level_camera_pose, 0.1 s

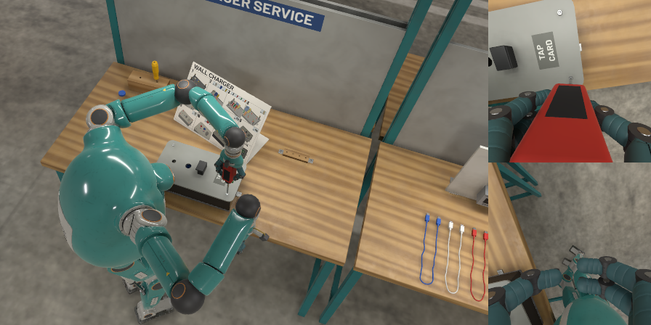R 106 1417 687, 0 100 0, -49 1 -87, 15, tips 0 -17 129, 12 15 130, -12 15 130. L 63 1494 1002, -3 100 2, 86 3 -51, 35, tips 0 25 144, 12 -27 146, -12 -27 146. Base. Camera 1737, 6 81 58, 100 -8 0
R527854422500600500451501413015t500500500i500500500m500500500 L516874501497600502586503449035t500500500i500500500m500500500 B500500500

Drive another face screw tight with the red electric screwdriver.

L512869503498600502585503447020t500457475i500536485m500536485
